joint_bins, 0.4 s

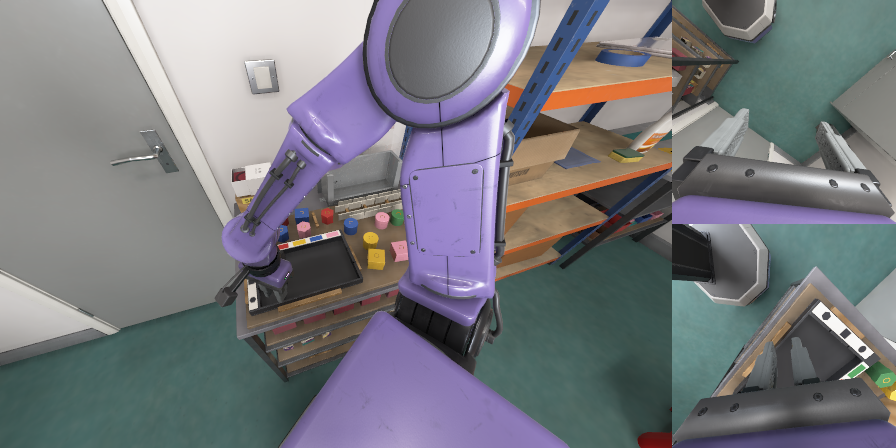R joints 165 5 18 133 -5 -40 112, 367 -161 887, 1 0 -100, 95 30 1, 23. L joints 165 -14 -38 98 49 -94 -12, 429 403 1099, 0 0 -100, 0 100 0, 94. Torso joints 663. Base. Head -50 47. Camera 101 -61 1379, 44 -53 -73, -77 -64 0

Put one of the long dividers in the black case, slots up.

133 153 67 125 109 133 109 25 128 128 128 128 128 128 128 255 128 128 128 128 128 128
